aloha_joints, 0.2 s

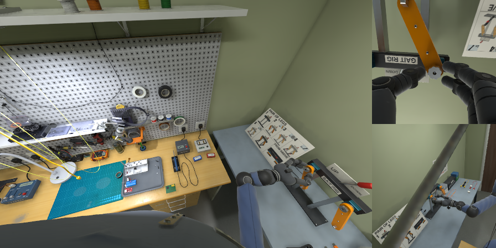R joints -7 6 -10 115 75 -12 -105, 614 -512 276, 48 -88 -5, 88 48 1, 30, tips 0 -27 176, 15 25 178, -15 26 178. Torso joints 902. Base. Camera 129 20 959, 65 22 -73, 32 -95 0
[-0.123, 0.096, -0.182, 2.014, 1.309, -0.206, -1.835, 0.20, 0.000, -0.027, 0.176, 0.015, 0.025, 0.178, -0.015, 0.026, 0.178, 0.902, 0.000, 0.000, 0.000]

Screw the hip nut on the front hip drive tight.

[-0.118, 0.120, -0.200, 2.015, 1.331, -0.224, -2.239, 0.20, 0.000, -0.028, 0.176, 0.015, 0.025, 0.178, -0.015, 0.026, 0.177, 0.903, 0.000, 0.000, 0.000]
